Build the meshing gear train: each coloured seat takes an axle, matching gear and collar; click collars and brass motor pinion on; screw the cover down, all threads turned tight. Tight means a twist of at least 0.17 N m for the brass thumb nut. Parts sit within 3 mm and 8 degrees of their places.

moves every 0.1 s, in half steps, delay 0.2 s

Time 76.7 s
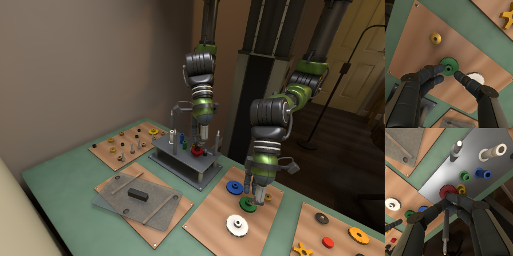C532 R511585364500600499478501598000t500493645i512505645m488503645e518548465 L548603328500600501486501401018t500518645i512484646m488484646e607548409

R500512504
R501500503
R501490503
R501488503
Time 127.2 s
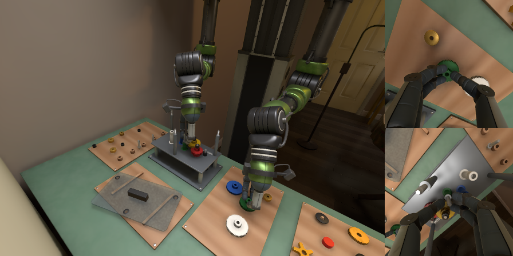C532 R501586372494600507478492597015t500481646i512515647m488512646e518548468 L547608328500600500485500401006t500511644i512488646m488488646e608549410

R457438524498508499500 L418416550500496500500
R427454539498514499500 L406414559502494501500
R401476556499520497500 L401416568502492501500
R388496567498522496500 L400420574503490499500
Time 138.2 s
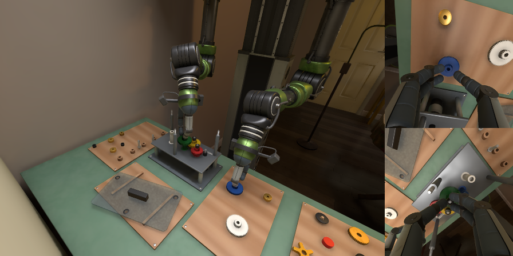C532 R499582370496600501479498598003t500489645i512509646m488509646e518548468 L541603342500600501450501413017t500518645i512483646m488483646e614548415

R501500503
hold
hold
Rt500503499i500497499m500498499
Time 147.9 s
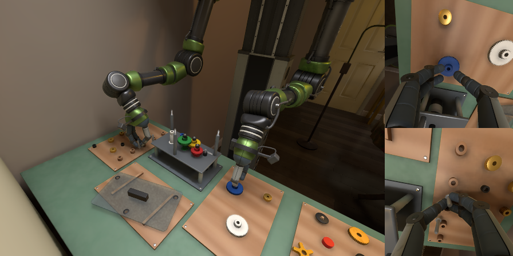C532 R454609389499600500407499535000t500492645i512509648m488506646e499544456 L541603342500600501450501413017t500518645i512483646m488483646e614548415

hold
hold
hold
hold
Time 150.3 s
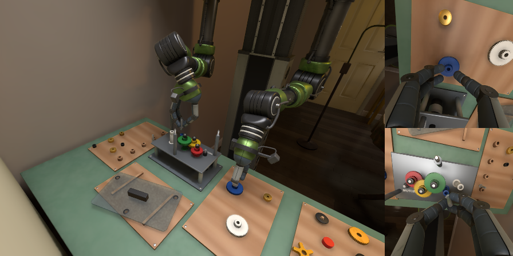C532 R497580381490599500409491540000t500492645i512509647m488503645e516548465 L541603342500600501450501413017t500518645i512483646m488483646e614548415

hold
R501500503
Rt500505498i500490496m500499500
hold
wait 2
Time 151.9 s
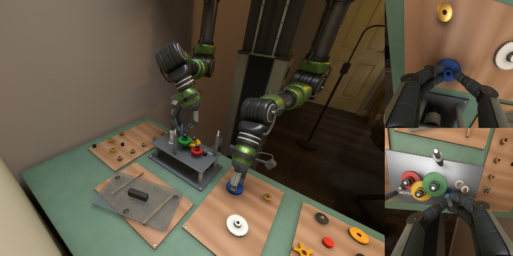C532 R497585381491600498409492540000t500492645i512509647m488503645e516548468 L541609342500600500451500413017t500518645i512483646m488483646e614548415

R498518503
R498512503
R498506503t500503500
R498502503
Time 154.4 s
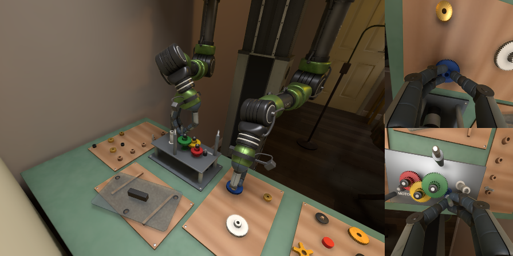C532 R497586381491600498409492540000t500493645i512509648m488503645e516548468 L540610342500600500451500413005t500510644i512489646m488487646e614548415

R501500503t500501499i500498499
Rt500499500i500501500m500501500
Rt500498500i500502500m500503500
Rt500497500i500503500m500504500
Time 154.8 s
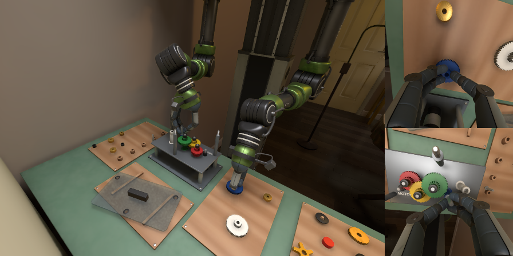C532 R497586381491600498409492540000t500492644i512510648m488503645e516548468 L541609342500600500451500413005t500510644i512489646m488487646e614548415

Rt500496500i500504500m500505500
Rt500494500i500504499m500507501
Rt500495501i500502499
Rt500498501m500505501
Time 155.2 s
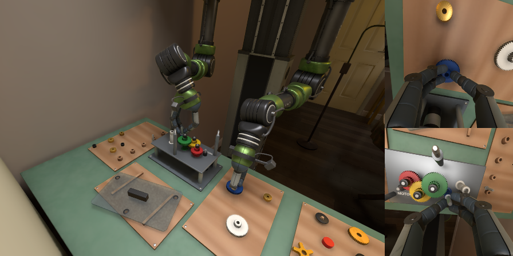C532 R497586381491600498409492540003t500489645i512513648m488507645e517548468 L541609342500600500451500413005t500510644i512489646m488487646e614548415

Rm500503501
hold
hold
R501482503t500498500i500501500m500502501 L499480502
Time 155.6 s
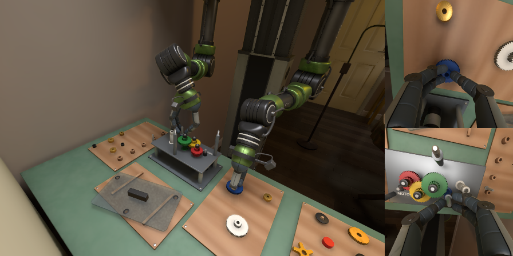C532 R497586381491600498409492540011t500485646i512514647m488513646e517548468 L541609342500600500451500413005t500510644i512489646m488487646e614548415

R499464502m500502500 L496458502500498500500
R496444502500504500500 L484424504
R489436503500508500500 L470398508500496500500
R471450506501518498500 L445384515500498500500
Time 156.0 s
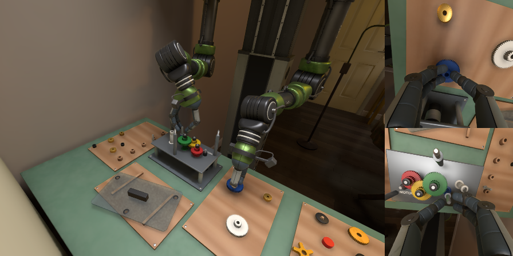C532 R497583381491600498409492540014t500484646i512515647m488515647e516548467 L540606343500600500451500413005t500510644i512489646m488487646e614548415

R451472509501528498500 L424384524500500500500
R433500512499538497500 L404394535500504500500
R425518515499544497500 L394408545501506498500
R422530515499546497500 L387422560503508499500m500513495
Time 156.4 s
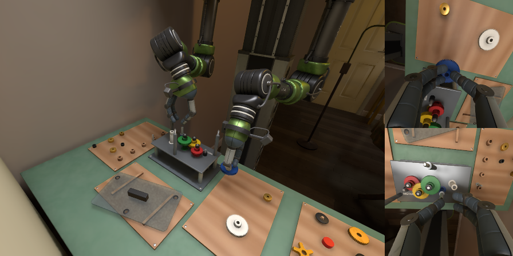C532 R490576382492600500415493552015t500483646i512515647m488515646e515548465 L529586345500600500452500412005t500510644i512489646m488487646e607549409

R422536515499546497500 L388436574503510499500
R425538515498548499500 L395448592502512501500
R427540516498548499500 L404458604502514501500
R429540515498548499500 L416472615502516501500
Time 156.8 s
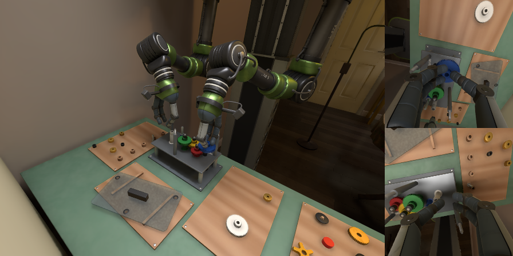C532 R479580384494600501429495570015t500483646i512515647m488515646e514548466 L513576354501600500448501414005t500510644i512489646m488487646e597548404

R428540514497548498500 L429484616501516498500
R428540514497548498500 L448500599500514500500
R428540514497548498500 L466512575500510500500
R426540513498548499500 L482512543502506501500
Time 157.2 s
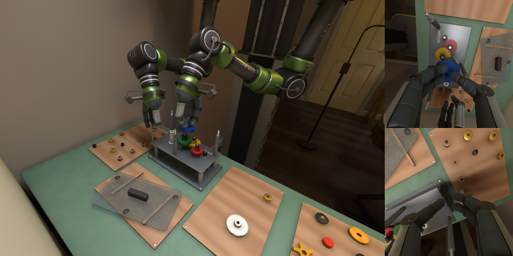C532 R466588386496600502453497588015t500483646i512515647m488515646e513548467 L498572374502600500440501420005t500510644i512489646m488487646e587546405

R425542515498548499500 L493508521
R422542515498548499500
R419544516497548498500
R416546514497546498500
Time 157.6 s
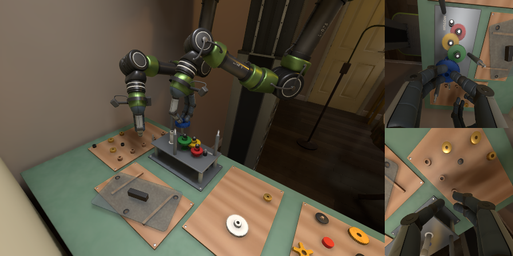C532 R453595389498600501478498598015t500483646i512515647m488515646e510548467 L496573379501600501438501421005t500510644i512489646m488487646e586546406

R418546515498544499500
R428540514498536499500
R443530511498526499500
R466518508500516500500
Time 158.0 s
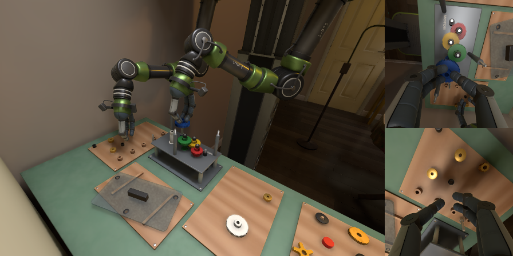C532 R441601391500600501501499600015t500483646i512515647m488515646e507547465 L495574379501600501438502421005t500510644i512489646m488487646e586546406

L504498500
hold
R502500501
hold
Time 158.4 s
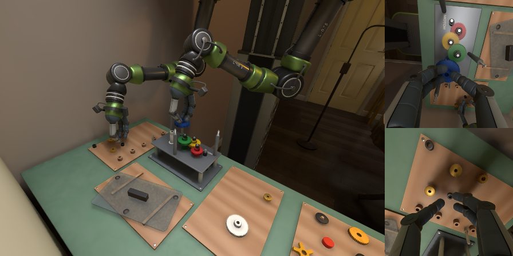C532 R435605392501600500510500600015t500483646i512515647m488515646e504546464 L495574379501600501438502421005t500510644i512489646m488487646e586546406

hold
R504508500499500502500 L501506498500502500500
R504516500 L502512497
R506526501 L502516497
R504530500499498502500 L503514499
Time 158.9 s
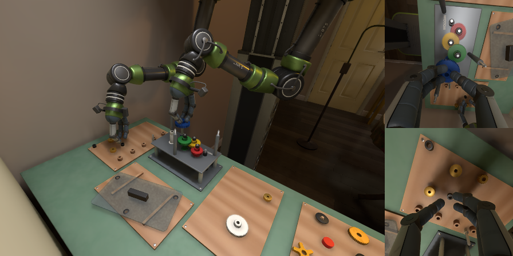C532 R435605392500600500510500600015t500483646i512515647m488515646e504546464 L496574379501600501438502422005t500510644i512489646m488487646e586546406

R503528499 L502514501
R503522499 L502512501
R503512499 L502508501t500488495
hold
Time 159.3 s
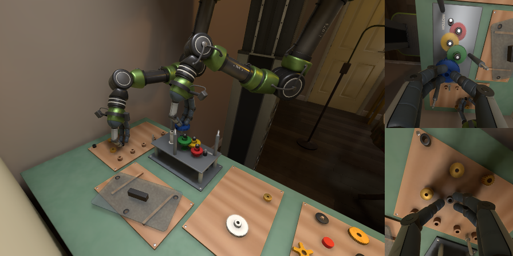C532 R435611391499600500509500600015t500483646i512515647m488515646e504546464 L496577379501600501438502422005t500510644i512489646m488487646e587546406

R502502501
hold
Ri500500499
hold
Rt500505500i500495500m500495500 L503502499
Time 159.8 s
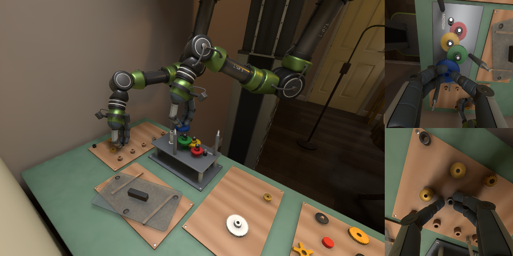C532 R435611391499600500509500600014t500484645i512515646m488515646e504546464 L496577379501600501438502422005t500511644i512489646m488487646e587546406

Ri500496500 L502510501
Rt500505500i500496500 L502518501
Rt500505500i500495500m500495500 L502524501
Rt500501500m500495500 L503524502
Rt500502499i500499499m500499499 L504524500
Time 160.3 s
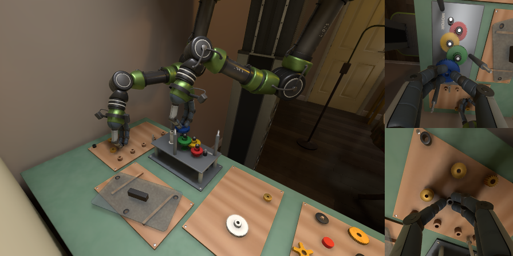C532 R435611391499600499509501600007t500487646i512512646m488511647e504546464 L496579379501600501438502422005t500511644i512489646m488487646e588546406

Rt500505497i500498498m500498498 L502520501
Rt500509497i500496498m500496498 L502518501
Rt500507497 L502510501
L503500502
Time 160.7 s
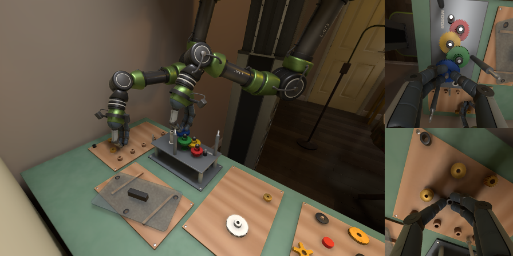C532 R435611391499600500509501600005t500488645i512510646m488510646e504546464 L496583379501600501437502422005t500511644i512489646m488487646e589547406

Ri500495498m500495498 L503498502
hold
L503498499
hold
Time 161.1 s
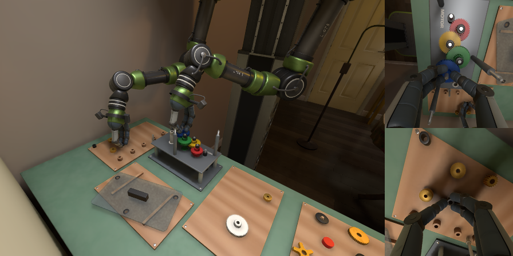C532 R435611391499600500509500600004t500489645i512510646m488510646e504546464 L496583379501600501438502422005t500511644i512489646m488487646e589547406

hold
L502498501
hold
Lt500491496i500507497m500510496
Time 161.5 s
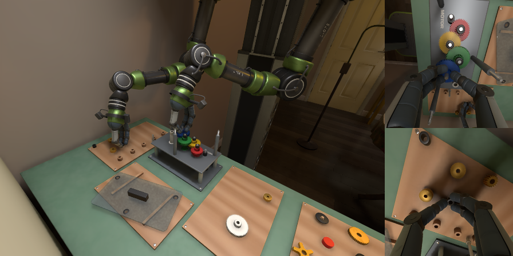C532 R435611391499600500509500600004t500489645i512510646m488510646e504546464 L496583379501600501438502422005t500511644i512489646m488487646e589547406

Lt500497499i500503499m500504499
Lt500501500i500499500m500499500
Lt500502500i500498500m500498500
Lt500503500i500497500m500497500
hold
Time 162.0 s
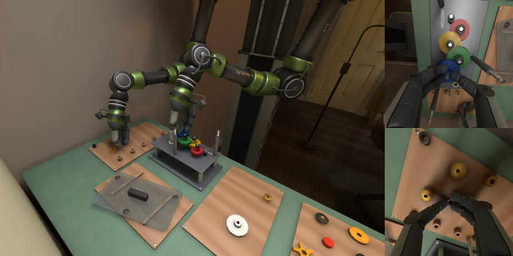C532 R435611391499600500509500600004t500489645i512510646m488510646e504546464 L496583379501600501438502422008t500512645i512489646m488487646e589547406

Li500498500m500498500
hold
Lt500501500m500501500
Lm500501500
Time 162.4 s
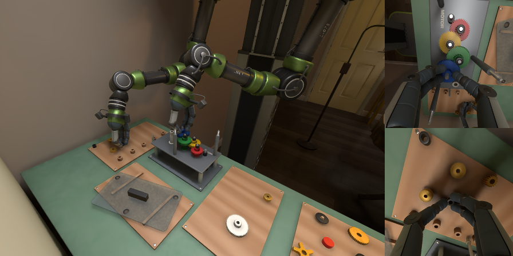C532 R435611391499600500509500600004t500489645i512510646m488510646e504546464 L496583379501600501438502422013t500515645i512486646m488484646e589547406

Lt500501500i500499500
Lt500501500
Lt500501500m500499500
Lt500501500
Li500499500
Lt500501500
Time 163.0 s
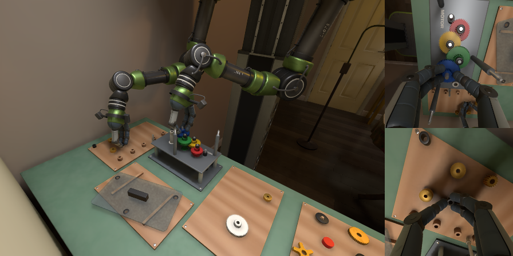C532 R435611391499600500509500600004t500489645i512510646m488510646e504546464 L496583379501600501438502422015t500517645i512485646m488484646e589547406

hold
hold
R507488500 L502486501
R513474498500502500500 L502470501
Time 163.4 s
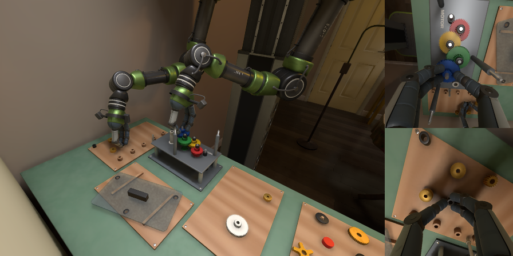C532 R435611391499600500509500600004t500489645i512510646m488510646e504546464 L496583379501600501438502422017t500517645i512484646m488483646e589547406

R533450494 L506448494
R557428489 L513434485500496500500i500499501
R582414485503500499500 L528442459500490500500
R600410481 L543466433500484500500
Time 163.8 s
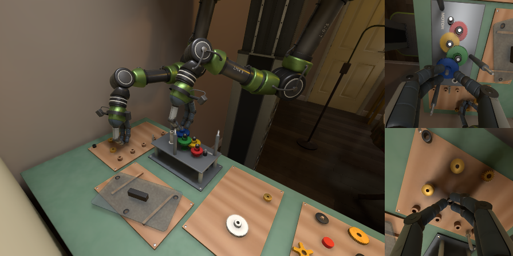C532 R438607391500600500510500600004t500489645i512510646m488510646e505547464 L496578378501600501438502422017t500518645i512484646m488483646e588547406

R610412477 L557498408500480500500
R615416476503500499500t500505499 L564526396500476500500
R618422475503498499500 L567544391500474500500
R620426476503498499500 L570554390500474500500
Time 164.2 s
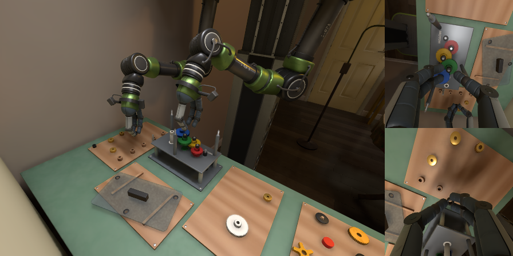C532 R453593388499600501510499600004t500489645i512510646m488510646e512548468 L502573368501600501444502417018t500518645i512483647m488483646e589547404

R624434477503496499500 L569558392499474502500
R627438476503494499500 L568560394497474501500
R627448476503490499500 L568560394497476501500
R624456477503486499500 L567560391497476501500
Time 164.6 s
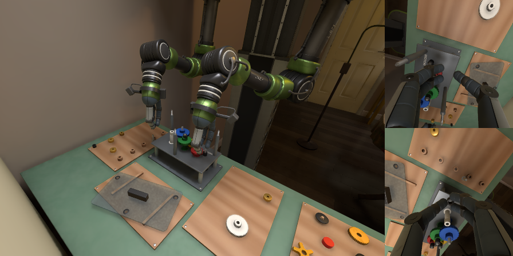C532 R475580383499600503508497600004t500489645i512510646m488510646e517548472 L514583347500600502459502409018t500518645i512483647m488483646e595548403

R606474480503486499500 L567560391497476501500
R581492484501488498500 L566560393497476501500
R552502490 L565558394498476499500
L563556398498476499500
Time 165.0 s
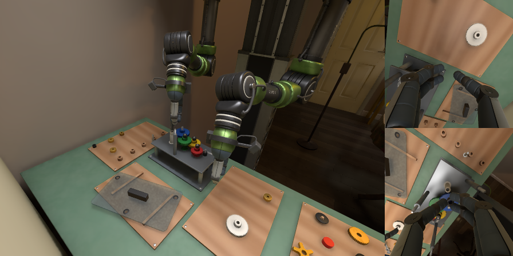C532 R493575379499600504501496600004t500489645i512510646m488510646e519548472 L525593330500600502472502404018t500518645i512483647m488483646e596548400

L554548413498480499500
L542538434497484501500
L528522459
L516512479
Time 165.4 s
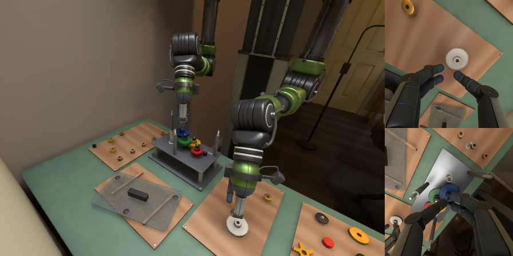C532 R496576379499600504499496600004t500489645i512510646m488510646e519548472 L534602315500600502483502401018t500518645i512483647m488483646e595547396

L507504492498498499500
hold
R501500503
hold
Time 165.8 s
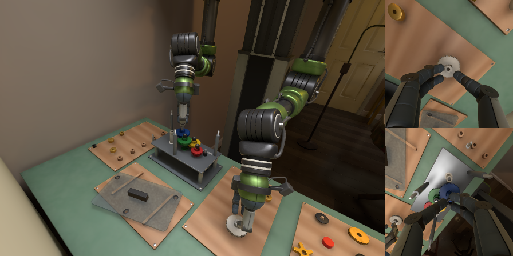C532 R496575379499600504499496600004t500489645i512510646m488510646e519548472 L536603312500600501485501401018t500518645i512483647m488483646e595547395

L501498503
hold
R501502503499500502500
R501506503497500505500
R501510503
R501512503
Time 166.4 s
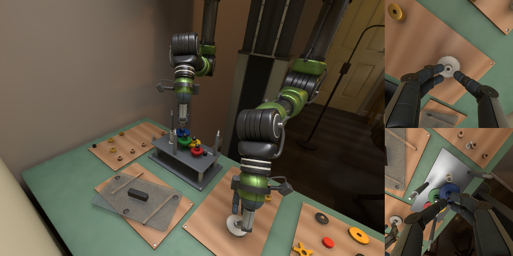C532 R496576379499600504499496600004t500489645i512510646m488510646e519549473 L536603312500600501485501401018t500518645i512483647m488483646e595547395

R502514504499500502500
R501514503
R501514503
R501512503
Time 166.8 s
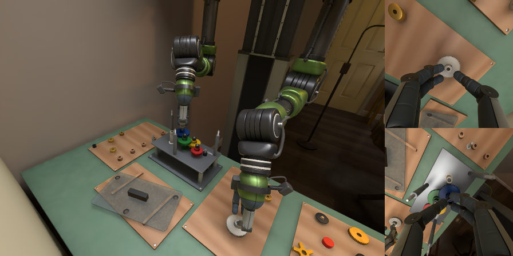C532 R496578379497600503499497600004t500489645i512510646m488510646e519549475 L536603312500600501485501401018t500518645i512483647m488483646e595547395

hold
R502504501
hold
hold
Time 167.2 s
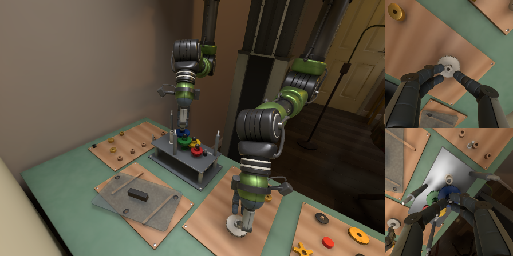C532 R496580379497600503499497600004t500489645i512510646m488510646e520549475 L536603312500600501485501401018t500518645i512483647m488483646e595547395

hold
Rt500504498i500497499m500497499
Rt500501500i500499500m500499500
Rt500499500i500501500m500501500
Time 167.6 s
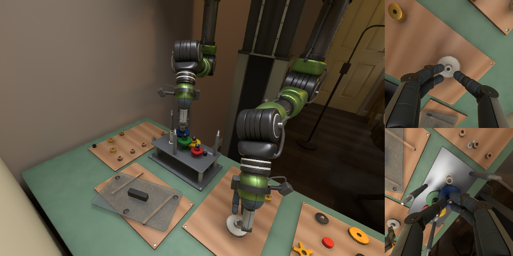C532 R496580379497600503499497600004t500489645i512510646m488510646e520549475 L536603312500600501485501401018t500518645i512483647m488483646e595547395

Rt500497500i500503500m500502500
Rt500496500i500504500m500504500
Rt500497500
Ri500502500
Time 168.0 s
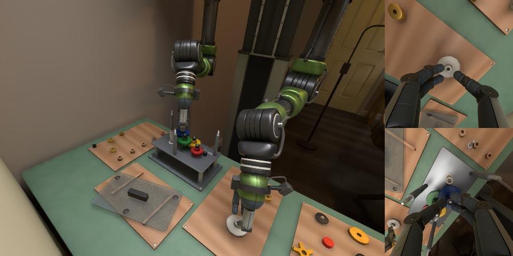C532 R496580379497600503499497600008t500487646i512512646m488512646e520549475 L536603312500600501485501401018t500518645i512483647m488483646e595547395

Rm500501500
hold
R501498503
R501494503
R501488503
R501482503
